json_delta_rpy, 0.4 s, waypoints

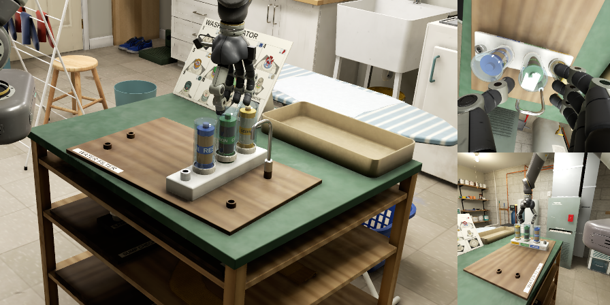R 638 130 220, 2 3 -100, 65 76 3, 65, tips 0 -45 176, 30 42 178, 0 43 178, -30 42 177. Base. Camera 280 -1326 754, 22 88 -41, 97 -22 5

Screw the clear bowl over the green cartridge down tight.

{"arm": {"position": {"x": 0.1, "y": -0.3, "z": -1.5}, "rotation": {"roll": 0.0, "pitch": 0.1, "yaw": 51.4}, "grip": 0.42, "thumb": {"thumb_x": 0.0, "thumb_y": -0.3, "thumb_z": 0.0}, "index": {"index_x": 0.0, "index_y": -0.5, "index_z": 0.1}, "middle": {"middle_x": 0.0, "middle_y": -0.3, "middle_z": 0.0}, "ring": {"ring_x": 0.0, "ring_y": 0.0, "ring_z": 0.1}}, "base": {"forward": 0.1, "left": 0.0, "turn_left": 0.0}}
